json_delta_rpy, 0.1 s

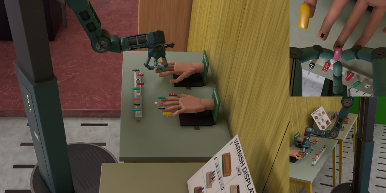R 472 -116 79, 3 5 -100, -61 -79 -6, 17, tips 0 -17 137, 14 8 135, -15 8 136. Base. Camera -514 -1333 1151, 47 62 -63, 81 -59 3

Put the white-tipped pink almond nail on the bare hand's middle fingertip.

{"arm": {"position": {"x": -0.5, "y": 0.4, "z": -2.3}, "grip": 0.01}}
